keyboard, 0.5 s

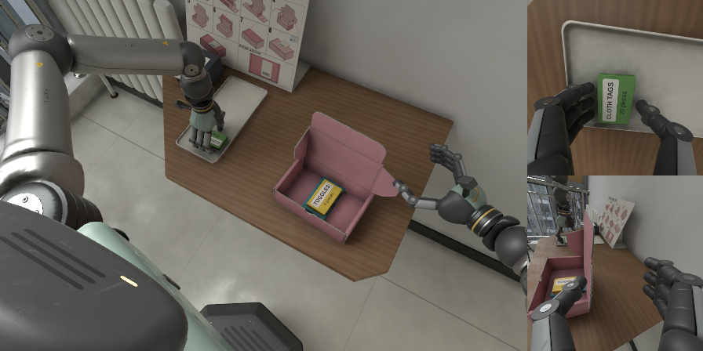R 295 699 372, -51 26 82, 79 -25 56, 84, tips 0 -52 145, 23 50 147, 0 50 147, -23 50 147. L -203 892 606, -1 100 0, 47 1 88, 61, tips 0 40 145, 23 -38 146, 0 -38 146, -23 -38 146. Base. Camera 913, -5 88 47, 100 6 0

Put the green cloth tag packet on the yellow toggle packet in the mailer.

L> d1 e1 x9 thumb 0 -6 0 index 0 4 0 middle 0 5 0 ring 0 5 -1
